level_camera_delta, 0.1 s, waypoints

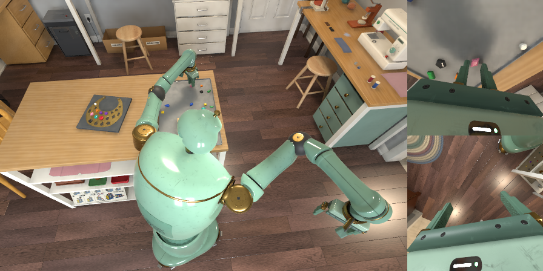R 475 816 157, 0 100 0, -83 0 56, 110. L -75 976 1040, 2 100 2, -60 0 80, 26. Base. Camera 1009, 0 84 54, 100 0 0

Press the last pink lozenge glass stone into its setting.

R500500500500500500500 L500513500500500500500 B500500499
